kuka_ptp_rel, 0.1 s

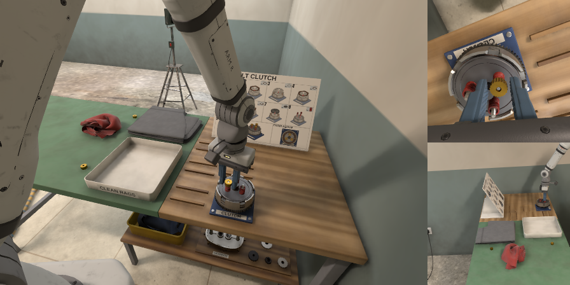R joints 46 29 120 0 30 167, 375 -322 921, 0 -1 -100, 54 84 0, 27. Torso joints 535. Base. Camera -28 -242 1333, 82 -7 -57, -7 -100 3

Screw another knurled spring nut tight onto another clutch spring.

PTP_REL {A1 -0.18, A2 -1.09, A3 0.07, A4 0.01, A5 1.00, A6 -0.83}
GRIP(34.8)
